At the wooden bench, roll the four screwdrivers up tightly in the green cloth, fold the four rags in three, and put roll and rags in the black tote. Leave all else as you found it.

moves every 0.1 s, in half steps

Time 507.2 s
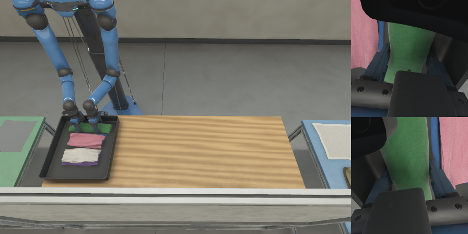C558 R330818426500599486497486401067e299758508 L361818426500599485503515599067e388759510

hold
hold
hold
hold
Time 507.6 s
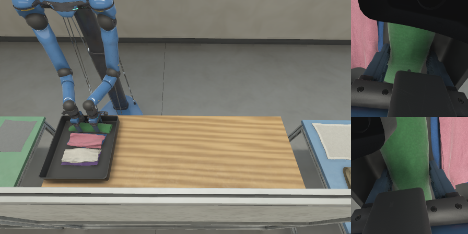C558 R330818426500599487497487401067e299758508 L361818426500599485503515599067e388759510

R500498500 L500498500
R500496498500500500505 L500496500500500500505
R500490498 L500490498
R500482498500500500506 L500482498500500500506
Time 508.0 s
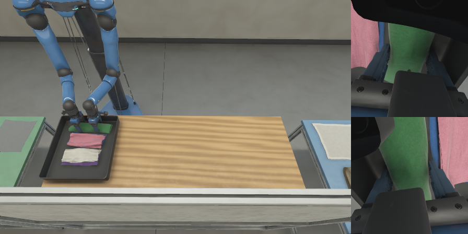C558 R330817425501599486497487401067e299758507 L361817426500599485504515599072e388759510

R500476498 L500476498
R500470500 L500470500
R500462502 L500462500
R498454502498498500505 L500454500498500500505
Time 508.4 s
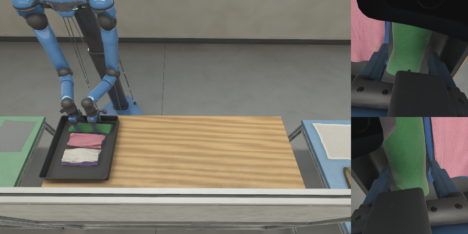C558 R329810425501599486497486401073e299758507 L361810425500599485503515599073e388759509

R492440502494496500500 L506440502494498502500
R484428504490496502505 L516430504492496502505
R474428506488498502500 L526430504490496500500
R464436508488498502505 L534434504490496500505
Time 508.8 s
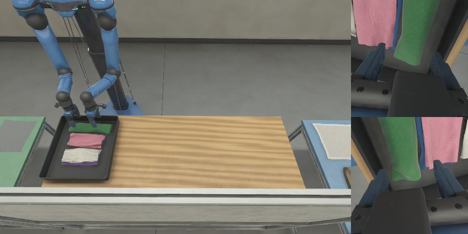C558 R326796426500598480499480402083e298759510 L364796426500598479501521598083e389759511

R446444510488498500500 L552442508488498500500
R430450510488500500506 L570450510488500500505
R420456512490500500500 L580456512488500500500
R416462514490500502500 L582460512488500500500
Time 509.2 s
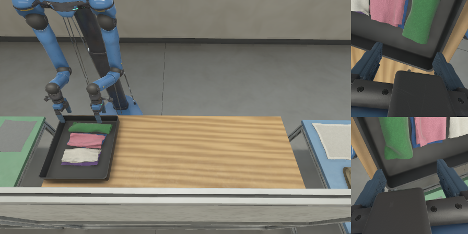C558 R314785428501596472500472404094e293761516 L376785428499596472500528596093e393761517

R416468514490500502500 L582466514490500500500
R420472514492500500500 L580470514492500498500
R420474516494502500500 L578474514494500498500
R418476516494502500500 L582478516494498500500
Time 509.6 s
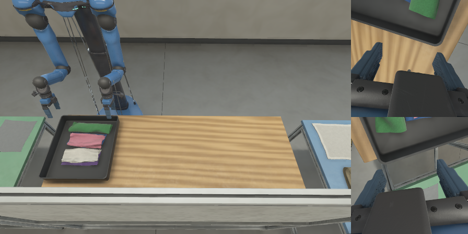C558 R294777431501594465500465406094e289762521 L396777431499593464501536593093e397762522

R416482518492500502500 L582482518494498500500
R420484518492500502500 L580484518494500498500
R440490516 L562490514496500498500
R462494510498500500500 L538496508498500500500
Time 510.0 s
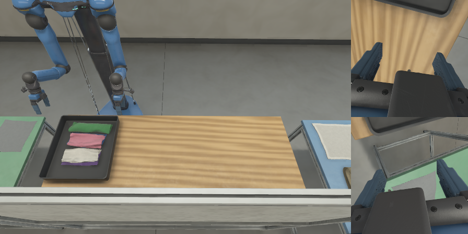C558 R277774435501592460500460408094e288762525 L413774435500592460500540592093e399762525

R484498502 L516498502498500500500
L504500500
R500500500
hold
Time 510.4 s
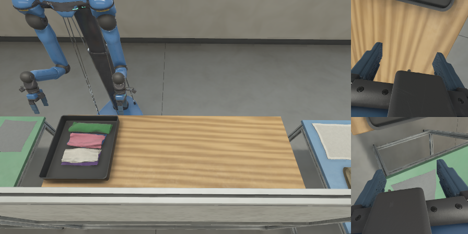C558 R275774435501592460500460408094e287762526 L415774435499591459500541591093e399762525

hold
R500500500
hold
hold
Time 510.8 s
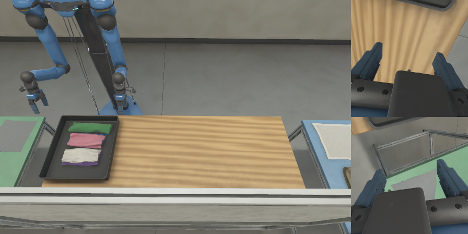C558 R275774435501592460500460408094e287762526 L415774435500591459500541591093e399762525

hold
hold
hold
hold
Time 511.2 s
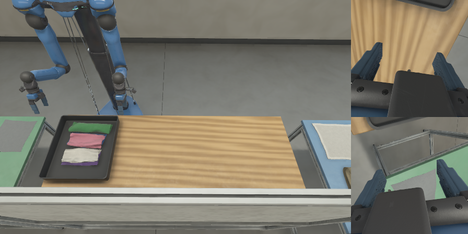C558 R275774435501592460500460408094e287762526 L415774435500591459500541591093e399762525

hold
hold
hold
hold
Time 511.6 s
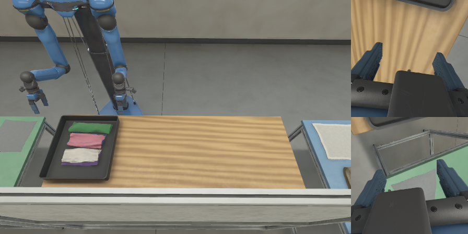C558 R275774435501592460500460408094e287762526 L415774435500591459500541591093e399762525

done
